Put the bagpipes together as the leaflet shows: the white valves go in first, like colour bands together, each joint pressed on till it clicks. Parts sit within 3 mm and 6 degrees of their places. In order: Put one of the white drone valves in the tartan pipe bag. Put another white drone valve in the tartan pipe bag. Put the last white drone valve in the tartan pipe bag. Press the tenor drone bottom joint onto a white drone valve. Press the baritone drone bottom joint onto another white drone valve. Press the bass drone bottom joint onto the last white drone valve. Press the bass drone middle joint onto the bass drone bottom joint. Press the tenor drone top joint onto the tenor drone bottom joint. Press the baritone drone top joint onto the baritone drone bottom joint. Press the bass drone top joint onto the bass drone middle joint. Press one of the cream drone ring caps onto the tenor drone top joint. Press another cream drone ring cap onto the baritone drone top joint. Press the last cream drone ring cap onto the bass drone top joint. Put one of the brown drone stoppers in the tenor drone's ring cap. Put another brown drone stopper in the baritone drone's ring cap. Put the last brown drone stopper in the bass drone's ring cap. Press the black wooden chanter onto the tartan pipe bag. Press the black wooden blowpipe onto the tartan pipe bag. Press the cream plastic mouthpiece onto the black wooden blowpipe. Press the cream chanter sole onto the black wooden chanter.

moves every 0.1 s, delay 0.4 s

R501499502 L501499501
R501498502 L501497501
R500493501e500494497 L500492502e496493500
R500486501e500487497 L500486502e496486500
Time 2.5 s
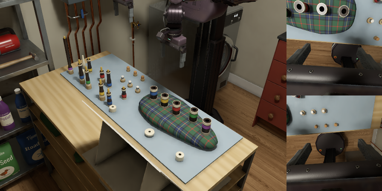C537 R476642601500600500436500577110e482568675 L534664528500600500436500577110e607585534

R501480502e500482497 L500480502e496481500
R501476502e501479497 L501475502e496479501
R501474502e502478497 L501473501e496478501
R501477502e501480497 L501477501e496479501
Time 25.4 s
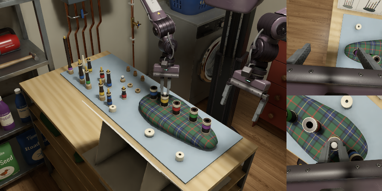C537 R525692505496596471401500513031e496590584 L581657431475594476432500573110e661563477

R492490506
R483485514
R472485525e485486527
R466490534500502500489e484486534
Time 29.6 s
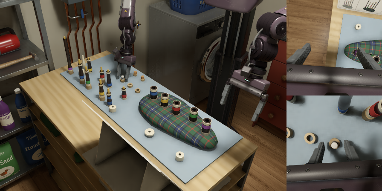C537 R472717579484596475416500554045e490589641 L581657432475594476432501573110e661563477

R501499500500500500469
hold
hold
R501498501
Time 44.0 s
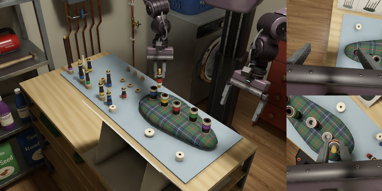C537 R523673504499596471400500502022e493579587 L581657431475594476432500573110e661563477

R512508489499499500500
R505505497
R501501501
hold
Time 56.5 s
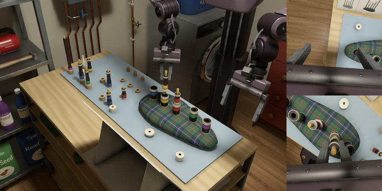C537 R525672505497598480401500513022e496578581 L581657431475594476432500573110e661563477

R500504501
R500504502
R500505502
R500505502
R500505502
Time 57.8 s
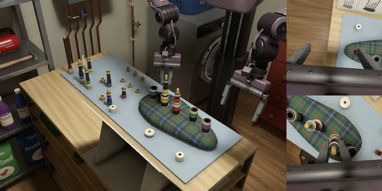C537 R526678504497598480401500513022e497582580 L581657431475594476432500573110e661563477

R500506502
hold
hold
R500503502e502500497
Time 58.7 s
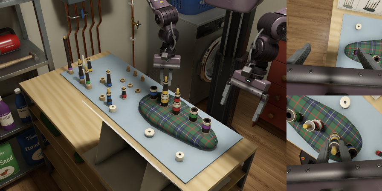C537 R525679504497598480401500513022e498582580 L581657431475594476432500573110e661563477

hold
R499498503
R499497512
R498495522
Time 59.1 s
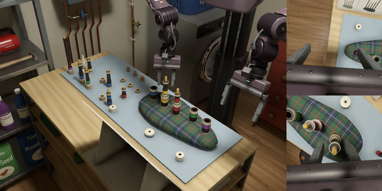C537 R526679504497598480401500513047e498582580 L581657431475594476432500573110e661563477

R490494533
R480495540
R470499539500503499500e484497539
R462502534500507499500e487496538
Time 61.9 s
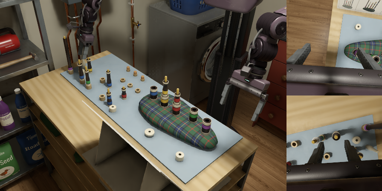C537 R420684577475596484447500585047e487581632 L580657432475594476432501573110e661563477

R502499501500501500500
R501499500
R500504499
R499512499
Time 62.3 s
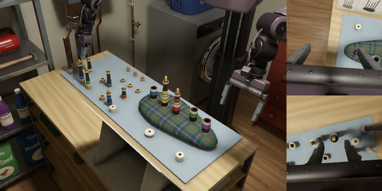C537 R419684577475596484447500585047e487581631 L580657432475594476432501573110e661563477

R497519498
R496523496
R496522496
R497516498
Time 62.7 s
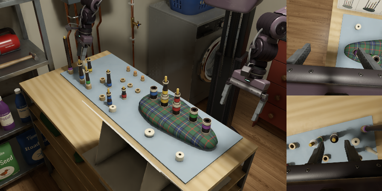C537 R419687577475596485448500585047e487583629 L580657432475594476432501573110e661563477

R499508499
R501502500
hold
hold
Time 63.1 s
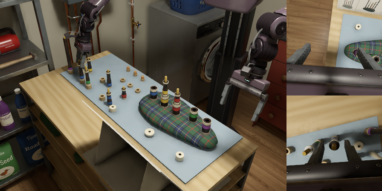C537 R416697575475596485448500585047e487589622 L580657432475594476432501573110e661563477

R501498501500500501460
R501499501500500501460
R502499501500500500460
hold
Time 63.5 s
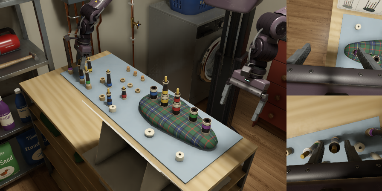C537 R416698575475596485448500585047e487590621 L581657432475594476432501573110e661563477

R502498500500500500460
R501498500500500500473
hold
hold
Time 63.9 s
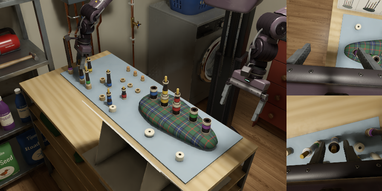C537 R416698575475596485448500585027e487590621 L580657432475594476432501573110e661563477

R502493501
R502484501
R504471501500499500500
R508458500500497500500
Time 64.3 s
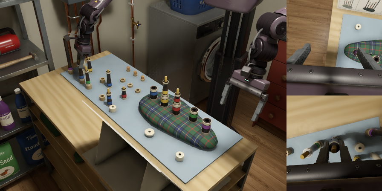C537 R416698575475596485448500585022e487590621 L580657432475594476432501573110e661563477

R516454500500495500500e500474523
R528457499500494500500
R538464496500493500500
R545473493500491500500
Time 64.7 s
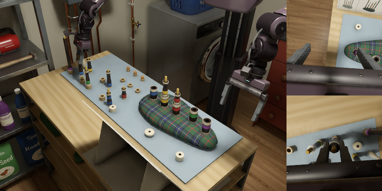C537 R417686575475595484446500584022e487584628 L580657432475594476432501573110e661563477

R549479489500490499500
R550482484500490499500
R548483478500490500500
R546484473500489500500
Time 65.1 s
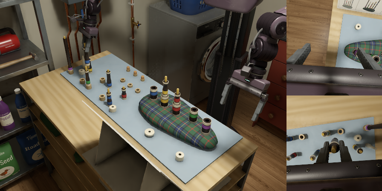C537 R432671573476595481437500578022e489576642 L581657432475594476432501573110e661563477

R545486470500488499500e496495486
R544489468500488500500e494493481
R544493469500489500500
R545497470500489500500
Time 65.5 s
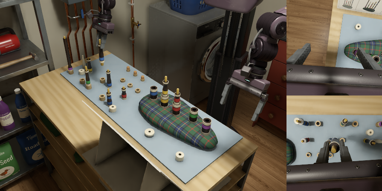C537 R452663564480595478426500567022e491575646 L580657432475594476432501573110e661563477

R545501471500489500500
R545504471500489500500
R546506472500489499500e496498467
R546506472500490499500e496499462
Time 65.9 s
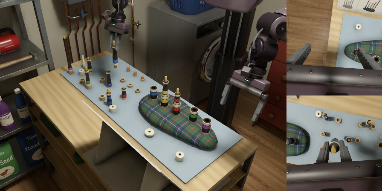C537 R469660551483595475416500555022e489573641 L580657431475594476432500573110e661563477

R545504471500491500500e498500459
R545502470500492500500e500502456
R541500470499493500500e503500459
R535499473499494500500
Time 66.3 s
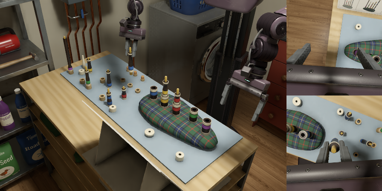C537 R491663536489596473408500539022e486573625 L581657432475594476432501573110e661563477

R527501479
R517504486500499500500
R509504493
hold
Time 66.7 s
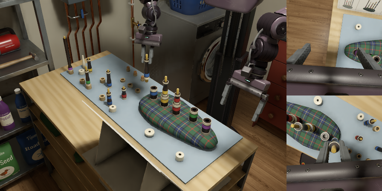C537 R508664523491595472404500528022e487573608 L581657431475594476432500573110e661563477

hold
hold
hold
R500500501
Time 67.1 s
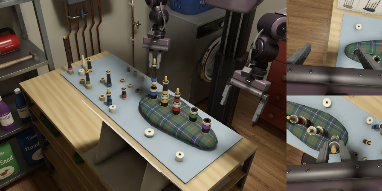C537 R513666518492596472404500528022e488574601 L581657431475594476432500573110e661563477

R500502502
R500504502
R500505502
R500505502
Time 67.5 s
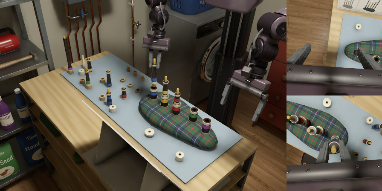C537 R513666518492595472404500528022e488574601 L581657431475594476432500573110e661563477

R500505502
R501504502
R501505502
R501505501
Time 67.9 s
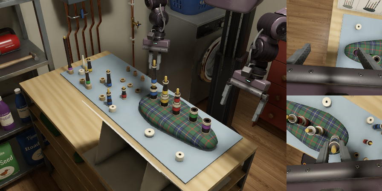C537 R513668519492596472404500528022e488576601 L581657431475594476432500573110e661563477

R500506501
R500506502
R500506502
R500506502
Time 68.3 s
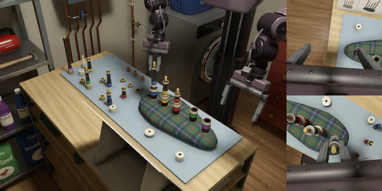C537 R513670519491595471404500528022e488577601 L581657432475594476432500573110e661563477

R500508502
R500509502
R500508501
hold
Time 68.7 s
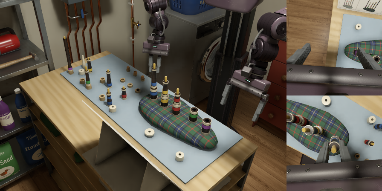C537 R513672519491595471404500527022e488578601 L581657432475594476432500573110e661563477

hold
R500503502
R500501502500500500524
R500500502
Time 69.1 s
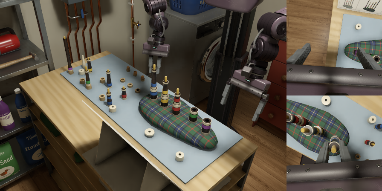C537 R513673518491595471404500528022e488578600 L581657432475594476432500573110e661563477

hold
hold
hold
hold
R500498500
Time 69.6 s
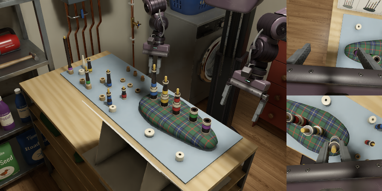C537 R513673518492595471404500528022e488578601 L581657431475594476432500573110e661563477

R497493494e501494493
R493488486
R487491481
R480498481
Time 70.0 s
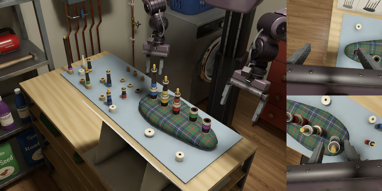C537 R513673519491595471404500528046e488578601 L581657431475594476432500573110e661563477

R469510487
R461519494
R456522505e499507504
R455520515e497506511
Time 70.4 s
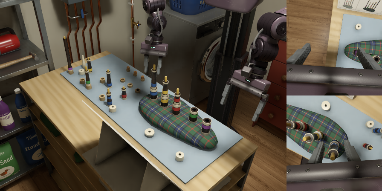C537 R509670512492595471404500527046e489577596 L581657431475594476432500573110e661563477

R455518520e497506512
R455518522500500500500
R456519524
R459520524
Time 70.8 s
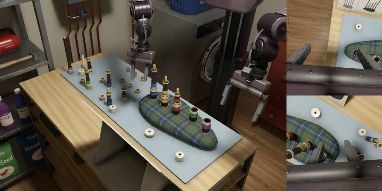C537 R491678510492596472404500527046e489580599 L581657431475594476432500573110e661563477

R465519523
R472517521
R482514515
R491512508
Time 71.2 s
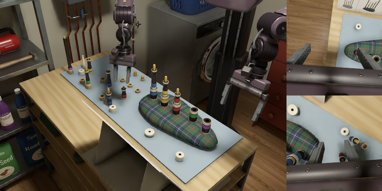C537 R472687520492596472404500527046e488583605 L581657432475594476432500573110e661562477

R497506503
R500502501
hold
R501499501
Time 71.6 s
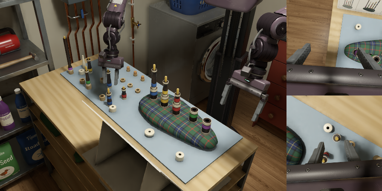C537 R461694527492596472404500527046e488586607 L580657432475594476432501573110e661562477

hold
hold
hold
hold
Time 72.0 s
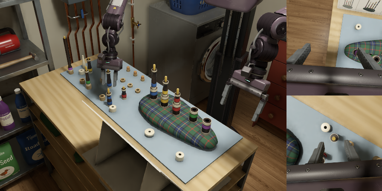C537 R460696528492596472404500527046e488587607 L581657431475594476432500573110e661562477

hold
R501507498
R500516495500499500500
R499523494
R499524494
R500519495
R500512497
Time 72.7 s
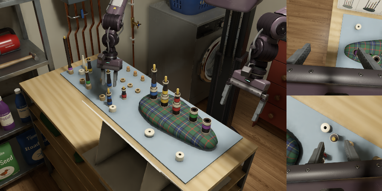C537 R460698527492596472404500527046e489589604 L581657432475594476432500573110e661562477

R500505499
R501501501
hold
R501499501500500500460
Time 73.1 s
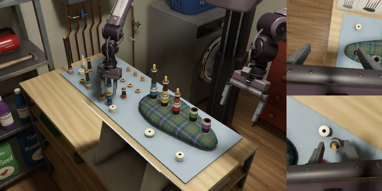C537 R459707524492596472404500527046e492595598 L580657431475594476432500573110e661562477

R501499501500500500460
R501499501500500500460
hold
R501498502500500500460
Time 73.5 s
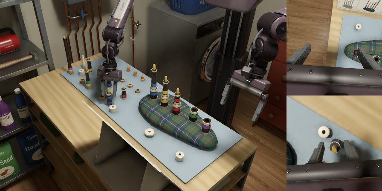C537 R459708524492596472404500527046e492596598 L581657432475594476432500573110e661562477

hold
R500497501
R501489501
R502477501
R507463501e492477511
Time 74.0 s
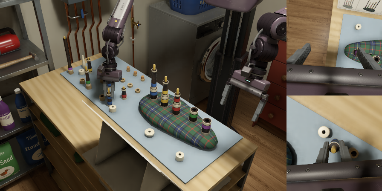C537 R459708524492596472404500527023e492596598 L581657431475594476432500573110e661562477

R515454499499499500500e490473512
R525452499500498500500
R533455499501497500500
R536457497500497500500
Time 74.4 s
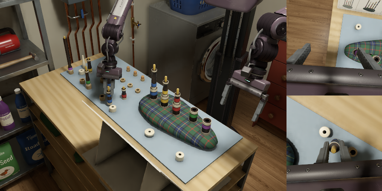C537 R460702524492596472404500527023e489590602 L580657431475594476432500573110e661562477

R538458497500497499500
R539459498500496499500e498482502
R539459499501496500500
R538458500501496500500
